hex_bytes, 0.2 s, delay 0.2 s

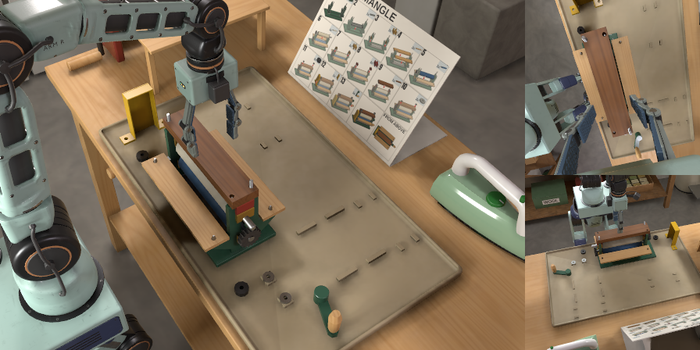R -94 854 850, 1 100 0, 83 0 56, 76. Base. Camera 1112, 0 75 66, 100 0 0

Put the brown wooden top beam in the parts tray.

8237FF85E800800800733800800800
